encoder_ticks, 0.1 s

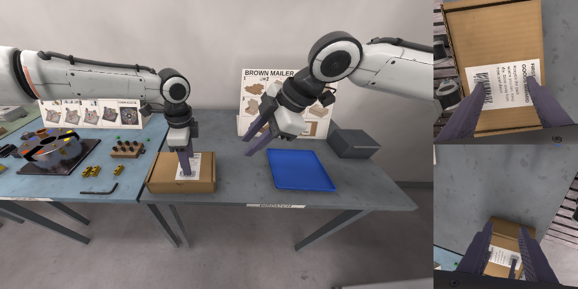R joints 104 52 -88 115 100 -74 -24, 452 -128 164, 22 33 -92, -98 6 -21, 40. L joints 111 17 -113 89 110 -75 -29, 476 58 77, 1 0 -100, 100 -7 1, 66. Torso joints 343. Base. Head -5 43. Camera 151 -7 457, 73 -7 -68, -9 -100 0
3228,2639,1044,3359,3186,1202,1775,40,3306,2243,766,3059,3303,1197,1721,66,343,0,0,2048,1988,2539

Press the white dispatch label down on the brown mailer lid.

3228,2637,1043,3359,3183,1202,1777,40,3301,2240,768,3049,3309,1190,1714,26,342,0,0,2048,1988,2538
